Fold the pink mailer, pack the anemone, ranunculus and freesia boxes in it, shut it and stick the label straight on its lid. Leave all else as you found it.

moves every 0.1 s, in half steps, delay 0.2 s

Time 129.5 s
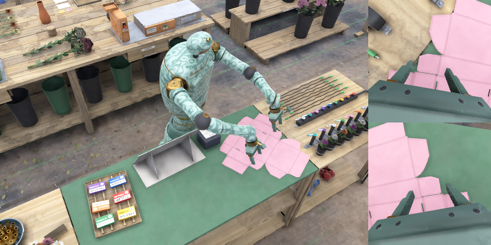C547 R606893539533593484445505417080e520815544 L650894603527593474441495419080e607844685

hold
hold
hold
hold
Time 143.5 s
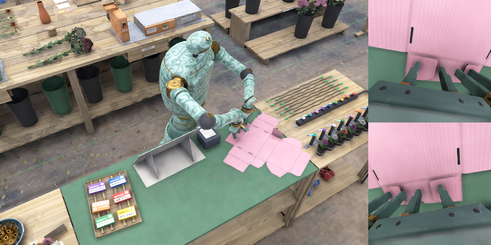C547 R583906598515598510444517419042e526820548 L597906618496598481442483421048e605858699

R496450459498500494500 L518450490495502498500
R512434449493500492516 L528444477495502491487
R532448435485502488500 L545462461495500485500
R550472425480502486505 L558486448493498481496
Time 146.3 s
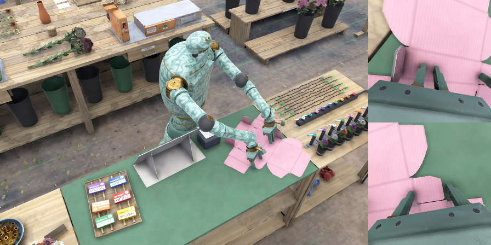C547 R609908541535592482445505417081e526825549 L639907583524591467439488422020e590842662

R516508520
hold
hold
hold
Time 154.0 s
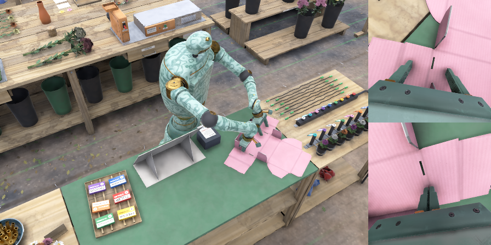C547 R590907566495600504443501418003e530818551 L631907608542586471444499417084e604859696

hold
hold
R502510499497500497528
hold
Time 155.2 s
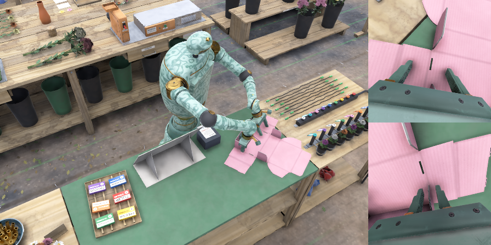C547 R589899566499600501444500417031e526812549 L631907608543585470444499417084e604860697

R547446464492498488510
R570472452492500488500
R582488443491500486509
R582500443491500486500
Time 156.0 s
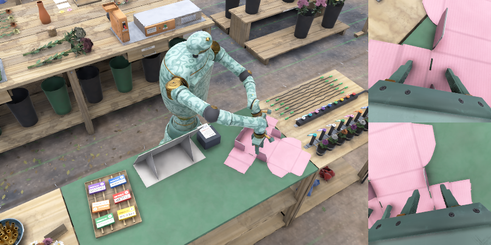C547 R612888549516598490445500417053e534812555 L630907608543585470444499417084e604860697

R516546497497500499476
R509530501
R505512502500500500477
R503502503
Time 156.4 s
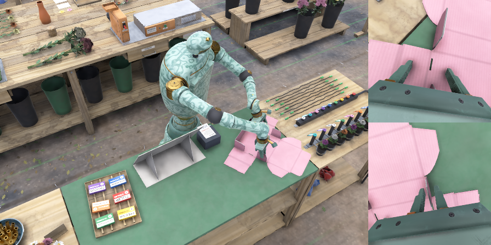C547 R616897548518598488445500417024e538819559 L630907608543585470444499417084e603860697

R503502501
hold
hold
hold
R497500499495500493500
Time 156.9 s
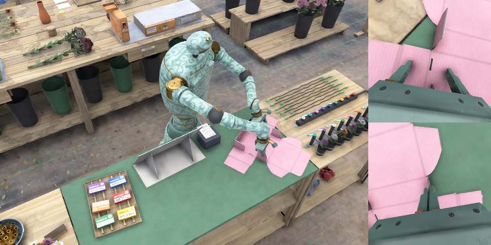C547 R617897548517598489444500417002e539820560 L630907608543585470444499417084e603860697

R494498502491500486500
R491496503484498480500
R489496504481498477500e466468470
R487496505480498473500
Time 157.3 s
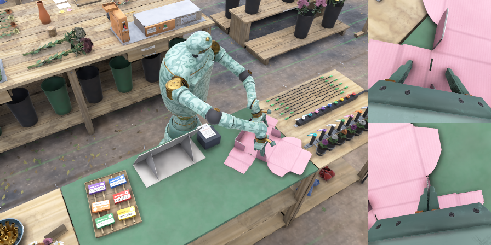C547 R616896549526595483444500417002e534816555 L630907608543585470444499417084e603860697

R486498507479498471500
R484500508479498471500
R482504509480498473500
R477510512484498478500
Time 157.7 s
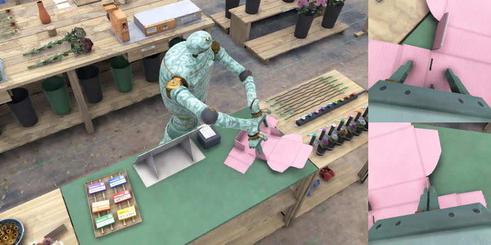C547 R613894551545584470444500417002e528811550 L630907608543585470444499417084e603860697

R472516516490500484500
R464526523501500502500
R461538527511498519500
R459546529518496532500
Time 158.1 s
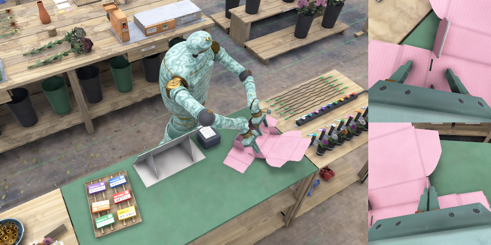C547 R608893554556574463444501417003e524812547 L630907608544585470444500417084e603860697

R458554530522496537500
R458562530523496536500
R461566527523496534500
R505502496500500500500 L504504499500500500500
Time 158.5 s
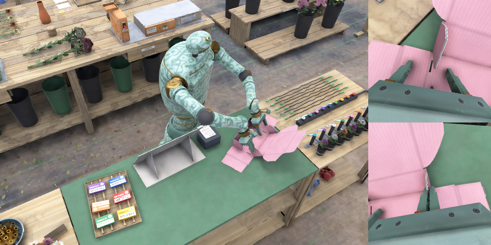C547 R601897559542586472443501418003e524810547 L630907608545584470444500417084e603860697

R519488487
hold
hold
hold
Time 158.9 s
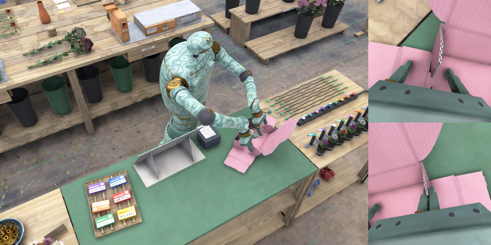C547 R602898559541587473445500417003e524809548 L631906608544585470444500417084e603860697

L493508509499500496500
L486512514498498494500
L486524514
R501498497 L489538510
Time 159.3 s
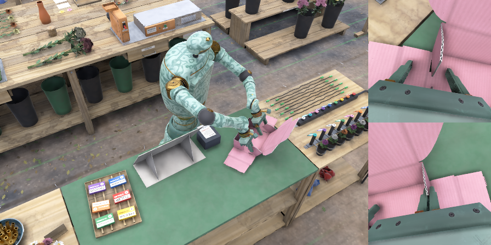C547 R602897559541587474445501417003e524809548 L630905609545584470445500417084e603860698

R496504499499504498500 L492538507
R489510504499502498500
R486516507502502499500 L494532508
R484520510504500505500
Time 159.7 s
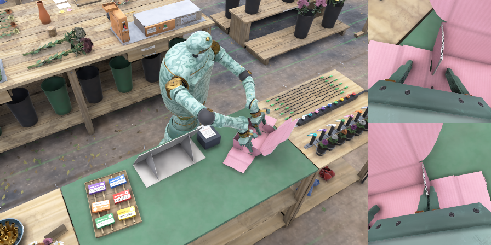C547 R600899559540588473444501417003e524810548 L629907609544585470445499417084e603860698

R483526512505500509500
R481534513508500512500
R484534510
hold
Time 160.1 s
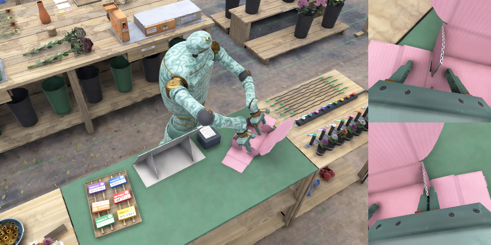C547 R598900561539588474444500417003e524810547 L628907609544585471445500417084e603861697

hold
hold
hold
L501530504
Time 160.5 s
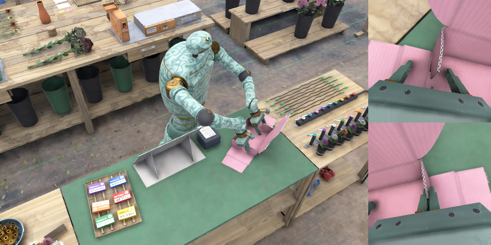C547 R597901561538589475444501417003e524811547 L628907609544585471445500417084e603861697

L501528502497500492460
L501528502497500492460
L501528504495500493460
L501528502495502493460
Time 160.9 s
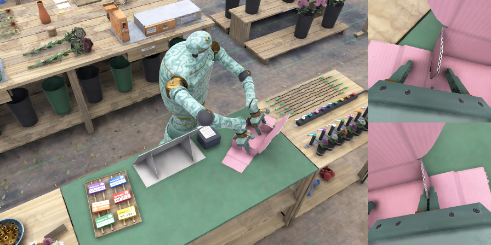C547 R597902561538589475444501417003e524811547 L628907609544585471445500416056e603861697

L501528502498502494460
L498530501496502495463
hold
R499516498 L499530503499500496500
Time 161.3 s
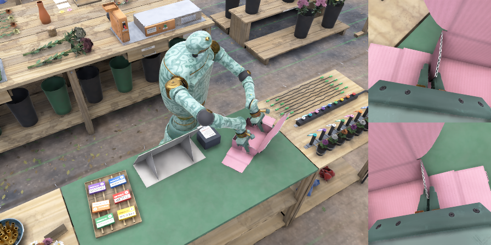C547 R597902562538589475444501417003e524811547 L629907609545584470445500417003e603861698

R499514498
R502508495501502502500
R506502494499502498518
R506500494
R505500496
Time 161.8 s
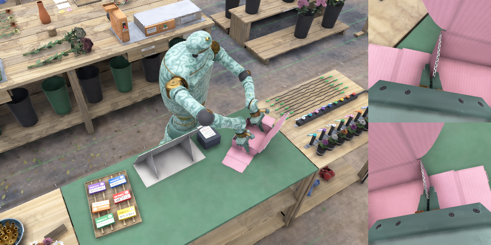C547 R597902561538589475444500417014e524811547 L629907609545584469444500417003e603861698

hold
R502500499501500502500
R501498497505500507500
R501492497509500514500e500500500
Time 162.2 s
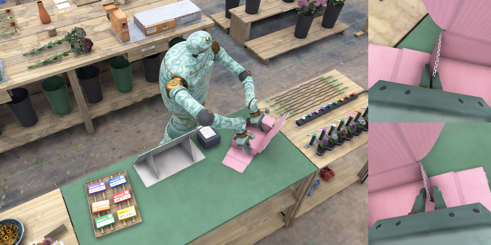C547 R597901561538589475444501417021e524811547 L629907609545584469444500417002e603861698

R499486498514502521500e500502500
R497484499518502527500e506498504
R497482499519502529500
R500482500518500527500
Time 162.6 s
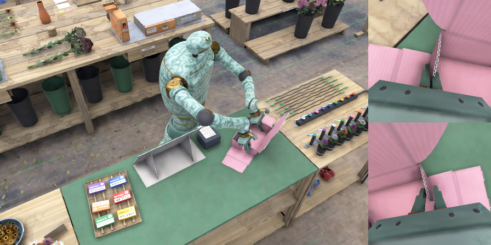C547 R597899561525595483443500418021e524810547 L629907609545584469444500417002e603861698

R500484500514500522500
R500490500511500513500
R500496500505500507500
hold
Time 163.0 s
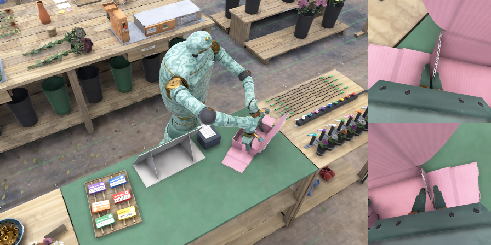C547 R596895561510599493443500418021e527809550 L629907609545584469444500417002e603861698

hold
hold
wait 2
R503506497
hold
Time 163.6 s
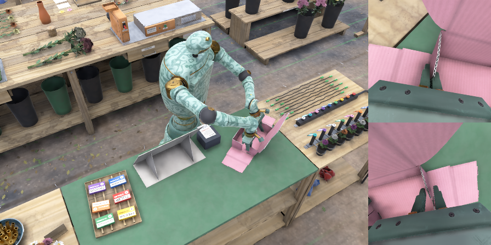C547 R596895561509599494443500418021e527809550 L629907609545584469444500417002e603861698

R503504497
hold
hold
R502502499500500500480
hold
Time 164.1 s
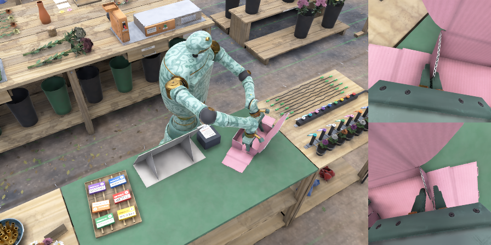C547 R596895560509599494443500418021e528810550 L629907609545584469444500417002e603861698

hold
R500502494501502502500
L501528502499498496514
hold
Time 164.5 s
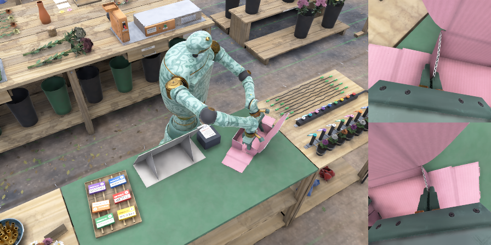C547 R597895561509599494444500417003e528810550 L628907609545584469444500417002e603861698

hold
R497504492497506497500
R496506495493506492500
R492510496488504485500
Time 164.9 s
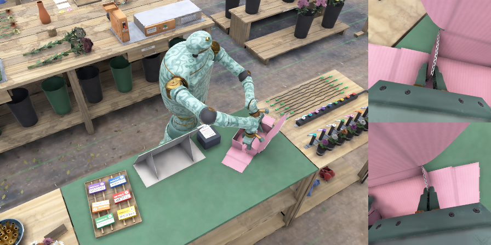C547 R597895561509599495444501417003e527810550 L628907608546583468444499417016e602861698

R491512499484504480500
R491516499484504478500
R489516500483504476500
R489518500486504478500
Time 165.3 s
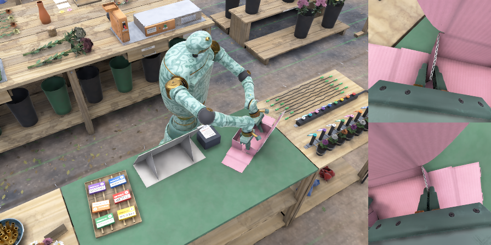C547 R595897562522597486444501417003e524809547 L628907608546583468444499417016e602861698

R491518499486504479500
R491516499491504486500
R493514498495504491500
R495512498499504496500
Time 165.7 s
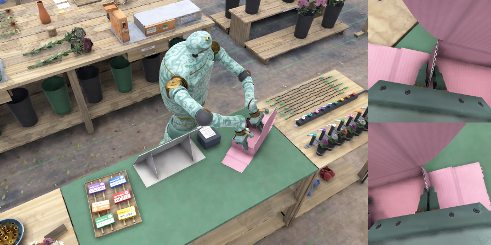C547 R593899564538589475444501417003e521810546 L628907608546583468444499417016e602861698

R497510497499504498500
hold
hold
L505528507503500497484
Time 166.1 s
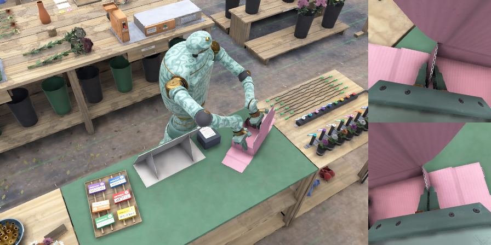C547 R593899564541588474444502417002e521810545 L628907608546583468444499417016e602861698

hold
L499530504
hold
hold
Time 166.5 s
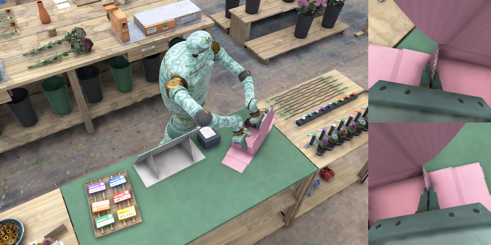C547 R593899564541587474444501417002e521810545 L629907609546583469444500417002e603861698

L499530504505498496500
L499530504509498495500
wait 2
R497510497500502500524
hold
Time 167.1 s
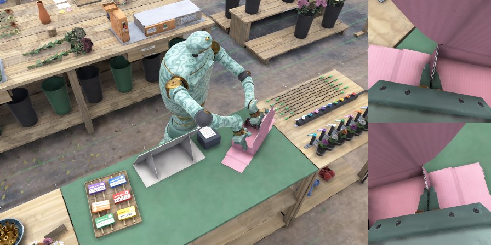C547 R593899564541587474444501417002e521810545 L628907609547583470444501417003e602861697

hold
L499530504507500495500
hold
R501498497504500505500 L499530504505500496500
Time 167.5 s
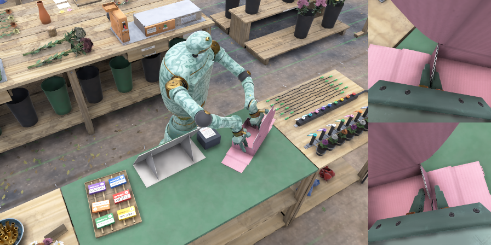C547 R592901563541587473443501418026e521811545 L628907609547583470445502417003e602861697

R499492498506500511500
R498482501510498518500 L500530506503500497500
R494472502515496524500 L500530506502500499500
R490448497516496526500e485476495
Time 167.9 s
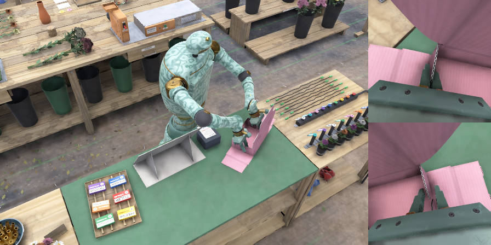C547 R592899563536590476443501418026e521809546 L628907609547583470445501417003e602861697

R485426493514498522490 L499530504500502500500
R472434470513500512500 L499530504498502501500
R462460439510500503484 L500530506496502501500
R450488418506502500500 L500530506494502502500
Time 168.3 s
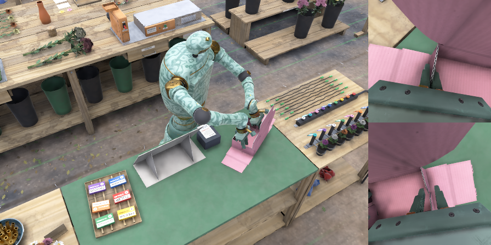C547 R589887562522597486445501416016e515802543 L628907609547583470445501416002e602861698

R448500412506502498500 L499530504494502502500
R449508416508502497500 L499530504494502502500
R449516416509504495500 L499530504496502501500
R453534421513506493500 L499530504496502501500
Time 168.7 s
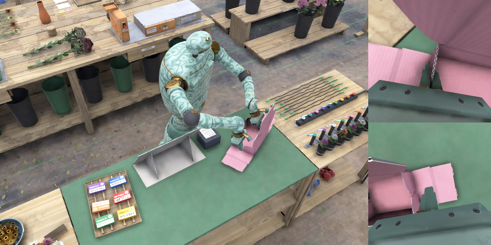C547 R579884546523597491444506417000e498804537 L628907609545583467445496416002e603862699

R456550431518508491500
R465566444521510488500 L499530504496500501500
R477578459521512488500
R488576477518510490500
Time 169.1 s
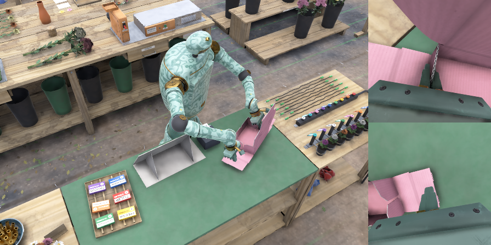C547 R569892530528596501441518421000e486812534 L628907609544583465445494417002e603862700

R498562494514506491500 L499530504496502501500
R512538515514506493500
R525516534516506492500
R532496544516506490500 L499530504
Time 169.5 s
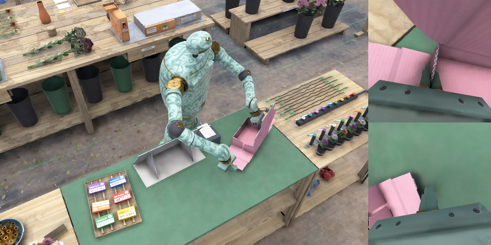C547 R566906526536593511439532428000e485821534 L628907609543583464445492417002e603862701

R533482546513502489500e504498501
R534486549507496489500
R545498567503488490500
R549508574499482492500
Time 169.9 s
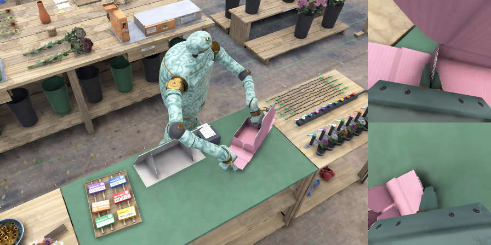C547 R571904533542589518439543434000e485821534 L629907609543583464445492417002e603861701

R540508552494484494500
R521504531495490498500 L499530503503500497500
R510500516 L499530504505500496500
R505496509 L499530503507500495500
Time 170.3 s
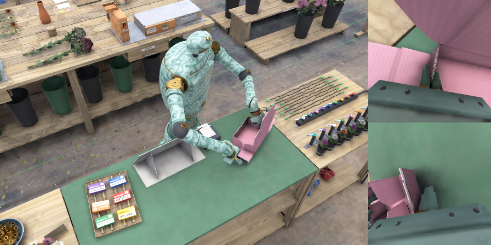C547 R579905545545587522449545427000e491822535 L629907609543583465445493417002e603862701

R505496507500498500500 L499530503509500495500
R504496505 L499530503509500495500
R505494502 L499530503509500495500
hold
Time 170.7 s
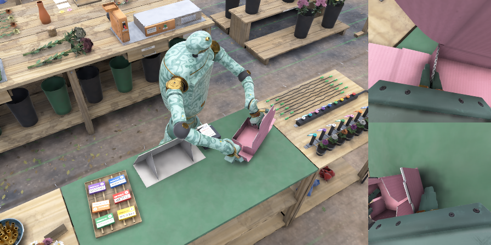C547 R579904547544587522450545426000e492822535 L629907609546583469445500417002e602861698

hold
hold
R511480513501500497500
R520460527504498494518
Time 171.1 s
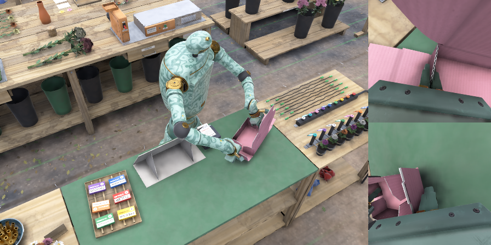C547 R580903547544587522450545426000e492822535 L628907609547583470445502417003e602861697

R527454539509498490500
R531462544512502487528
R533472546515504482500
R529472541512506481518e496502499
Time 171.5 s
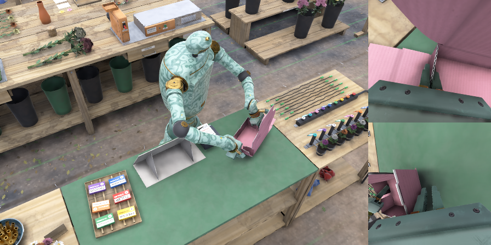C547 R583895553548583527453551428028e491820535 L628907609547583470445502417003e602861697

R527474535504508482500e502488499
R529476541493508487510e515476501 L499530504507500495500
R527490539480508497500
R523504534470508504500
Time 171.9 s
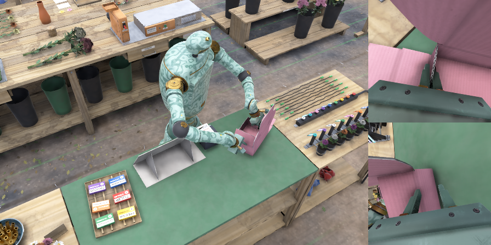C547 R588890561560575528456560433053e492818535 L628907609547583470445501416003e602862697

R518514527463506509500
R515518518462504511500
R512520511460504514500
R508520506460504514500
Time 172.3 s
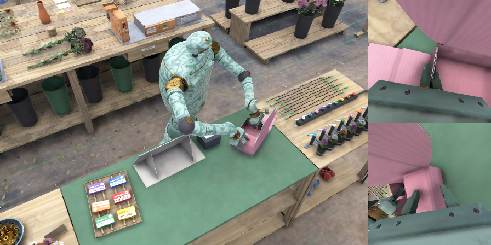C547 R592890567558581508451543424053e502814537 L628907609547583471445502416003e602862697

R508520504460504514500
R504520501461502516500
R504522494460502514500
R504524486460502514491
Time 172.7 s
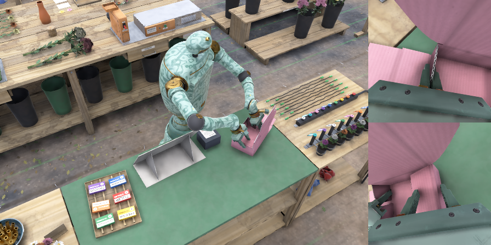C547 R594893570551585484447517417054e516811543 L628907609547583471445502416003e602862697

R503530478460502512500
R501532472459500510489
R496530465461498510500 L499530504
R494526466465496508500
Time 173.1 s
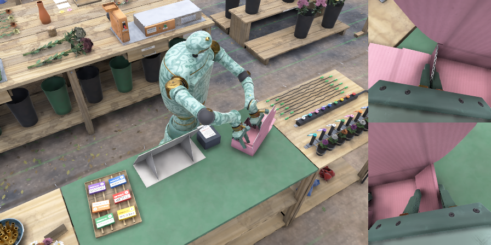C547 R594898567544581460445489417038e529810551 L628907609547583471445502416003e602861697

R493516469473498507500
R494508477482500504500
R497504486491502503500
R500504487
